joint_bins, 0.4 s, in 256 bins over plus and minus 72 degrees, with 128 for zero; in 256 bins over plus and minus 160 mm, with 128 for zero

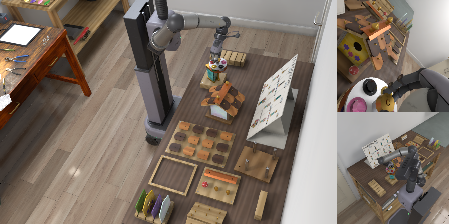R joints 148 16 41 107 -53 -95 156, 411 -122 194, 0 0 -100, -22 -98 0, 18, tips 9 24 104, 20 54 105, 5 55 105, -8 37 47. Torso joints 736. Base. Camera 864 -1493 1527, -33 54 -77, 92 37 -13

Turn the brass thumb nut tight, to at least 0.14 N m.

128 128 128 128 128 128 128 69 118 105 136 131 142 132 129 139 132 128 128 128 128 128 128 128
